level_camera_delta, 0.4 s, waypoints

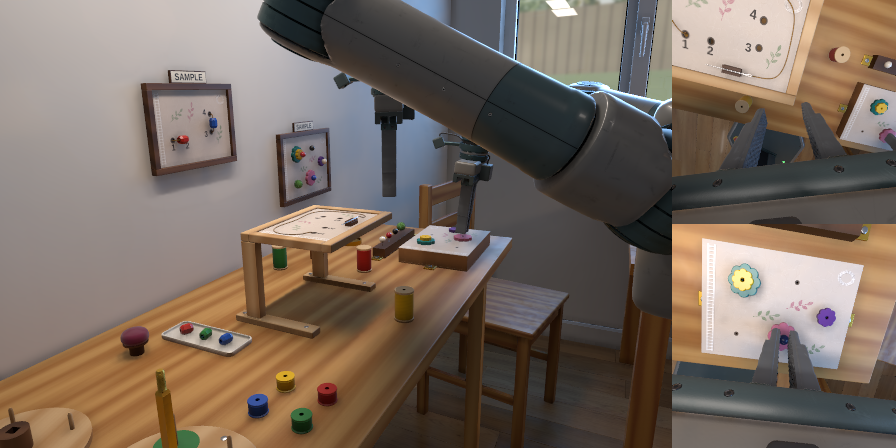R 294 314 1152, -10 99 6, 49 -1 87, 12. L 94 166 907, 0 100 0, 11 0 99, 51. Base. Camera 380, -1 25 97, 100 3 0

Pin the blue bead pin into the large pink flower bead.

R500511498499500500488 L500500500 B500500500
